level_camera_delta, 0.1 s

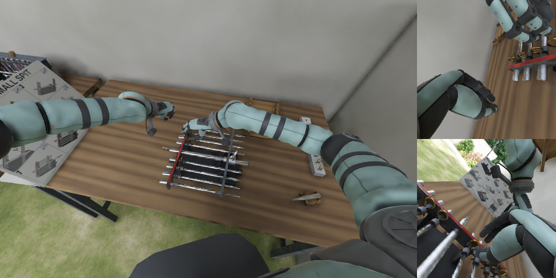R -54 490 398, -31 95 6, -93 -32 19, 18, tips 12 24 104, 18 55 105, 3 55 106. L -155 477 492, -11 93 35, -72 17 -67, 3, tips 13 -32 105, 18 -47 105, 3 -47 105. Base. Camera 613, 2 78 63, 100 -2 0

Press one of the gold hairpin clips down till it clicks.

R499507498500500500499t500500500m500500500 L500500500500500500501t500500499i500499500m500500501
